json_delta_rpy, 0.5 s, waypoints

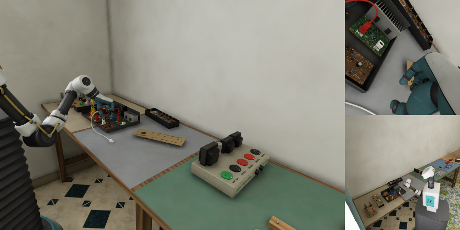R 452 -376 118, -11 -19 -97, 85 -52 0, 18, tips 15 24 124, 15 70 125, 7 44 75, -10 40 66, -21 40 59. Base. Camera -423 -971 522, 91 23 -35, 26 -96 5

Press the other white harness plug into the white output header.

{"arm": {"position": {"x": -56.7, "y": -44.3, "z": -23.5}, "rotation": {"roll": -12.8, "pitch": 8.3, "yaw": -2.0}, "grip": 0.19, "thumb": {"thumb_x": 0.1, "thumb_y": 0.1, "thumb_z": 0.0}, "index": {"index_x": -0.2, "index_y": -0.4, "index_z": 0.0}, "middle": {"middle_x": 0.0, "middle_y": 0.1, "middle_z": 0.2}, "ring": {"ring_x": -0.1, "ring_y": 0.1, "ring_z": -0.4}, "little": {"little_x": -0.4, "little_y": 0.2, "little_z": -0.6}}, "base": {"forward": -0.1, "left": -0.1, "turn_left": 0.0}}
